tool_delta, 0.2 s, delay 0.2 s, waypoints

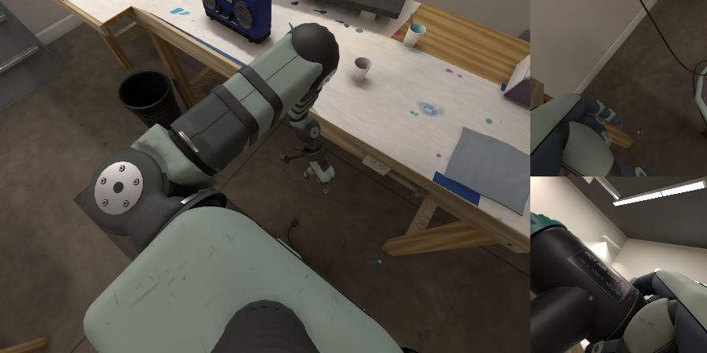R 382 301 -88, -52 66 54, -13 -69 72, 59, tips 12 5 104, 20 82 106, 3 72 105, -12 68 104. L 155 674 260, -7 100 -7, -72 0 70, 42, tips 12 -2 104, 13 -76 105, 5 -37 63, -9 -34 55. Base. Head 39 67. Camera 1431, -1 92 39, 100 1 0

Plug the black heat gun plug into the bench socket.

R500500499501501501484t506551482i497475501m501487498r501492499 L500500502500499499501t500502500m501500500r500500500 B500499500 E500500
